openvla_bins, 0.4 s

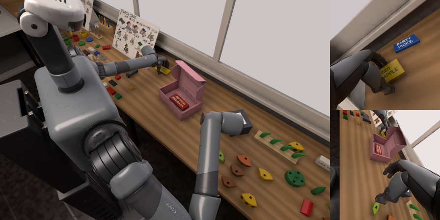R 200 99 843, 2 67 74, -4 -74 67, 67, tips 17 5 124, 27 88 125, 6 89 125, -16 89 121. L -16 -294 1365, 5 62 78, -63 63 -45, 71, tips 17 -3 124, 28 -91 125, 6 -91 124, -17 -91 121. Base. Camera 1710, 0 -62 -79

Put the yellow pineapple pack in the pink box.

128 128 128 128 128 128 178 128 128 128 128 128 128 128 128 128 128 128 128 128 129 129 128 128 128 185 128 129 128 128 129 128 128 128 128 128 128 128 128 128 128
